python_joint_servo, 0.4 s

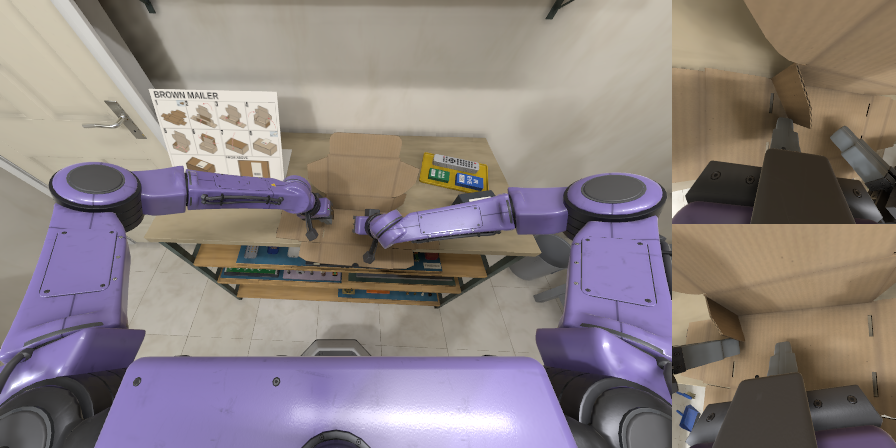R joints 97 36 53 115 -135 -52 124, 518 -74 886, 59 26 -77, 11 -96 -25, 0. L joints 96 27 58 95 -83 -40 75, 536 25 878, 24 -37 -90, -15 -93 34, 0. Torso joints 800. Base. Head 0 57. Camera 119 0 1502, 54 0 -84, 0 -100 0
right.servo_j([1.697, 0.637, 0.921, 2.012, -2.359, -0.900, 2.165])
right.gripper.move(0.000)
left.servo_j([1.677, 0.475, 1.012, 1.663, -1.450, -0.703, 1.306])
left.gripper.move(0.000)
torso.move(0.800)
base.move(0.000, 0.000, 0.000)
head.move(0.000, 1.001)

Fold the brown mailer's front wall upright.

right.servo_j([1.839, 0.599, 0.818, 1.771, -1.463, -0.518, 1.293])
left.servo_j([1.693, 0.493, 1.013, 1.703, -1.436, -0.708, 1.316])
torso.move(0.797)
head.move(0.002, 0.999)
